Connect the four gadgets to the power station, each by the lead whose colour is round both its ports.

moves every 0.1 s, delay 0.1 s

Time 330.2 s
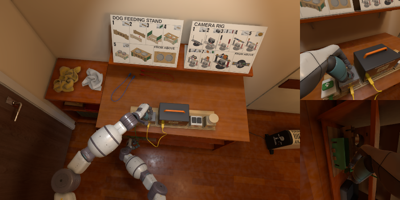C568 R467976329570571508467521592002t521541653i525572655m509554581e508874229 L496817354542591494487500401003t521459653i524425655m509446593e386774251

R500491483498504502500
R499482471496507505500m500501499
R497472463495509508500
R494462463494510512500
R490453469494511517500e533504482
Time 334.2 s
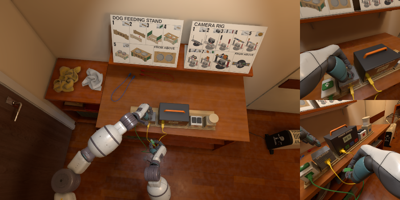C568 R504845310466570563590506543003t524541653i525573655m509556579e526888188 L496817354542591494487500401003t521459653i524425655m509446593e386774251

R533498507502528501500t503526491e501496520
R533498507502527501500e493497521
R532497508502527501500e483497522
R528498507502525501500e482497521
R524498506502521500500e485496519
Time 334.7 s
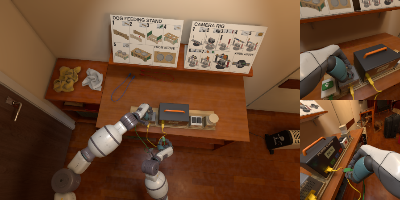C568 R522844313496566575600509498003t523541653i525573655m509556579e522887197 L496817354542591494487500401003t521459653i524425655m509446593e386774251

R516500505501514500500e491497514
R508500503500507500500
hold
hold
hold
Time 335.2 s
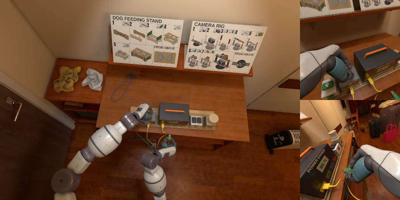C568 R530843315511565575597509477003t523541653i525573655m509556579e518886202 L496817354542591494487500401003t521459653i524425655m509446593e386774251

R501503512499499498500 L500508500
R503506525499498497500 L500516500
R504508535499497496500e506493515 L500521501
R504508536499497496500e508493516 L500520501
R503505530e505493515 L500516500
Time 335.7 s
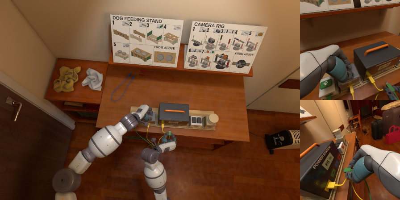C568 R531845326512566574598505480003t523541653i525573655m509556579e519884206 L496823355542591494487500401003t521458653i524425655m509446593e386777251

R502502520 L500513499
R501500511 L500510500
hold
Lt497503501
hold
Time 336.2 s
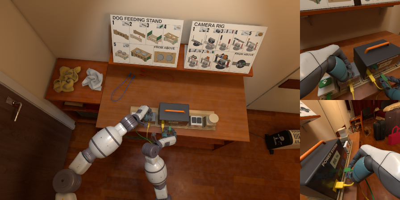C568 R532846332512566574598503481003t523541653i525573655m509556579e520882211 L495825354542590494486500401001t523456653i524425655m509446593e386779251

hold
Lt496504501i499500500
hold
R501502503 Lt495505501
hold
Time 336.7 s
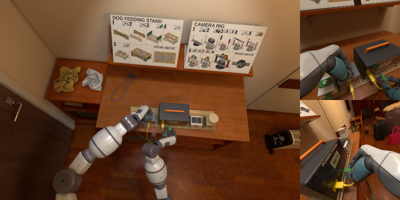C568 R532846332512566574598503481003t523541653i525573655m509556579e520882211 L495825354542590494486500401000t523456653i524426655m509446593e386779251

hold
Lt495505501
Lt494506501
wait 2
R498500502499500500500t502526491 Lt494507501
R495499504498500500500 Lt493507501
R495499505
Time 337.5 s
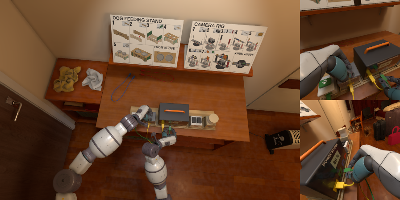C568 R531846333512566574598503481003t523541653i525572655m509556579e520882212 L496825354542590494486500401001t523457653i524425655m509446593e386779251

R497500506 Lt493507501
Lt493508501
hold
Lt493508501
Lt492508501
hold
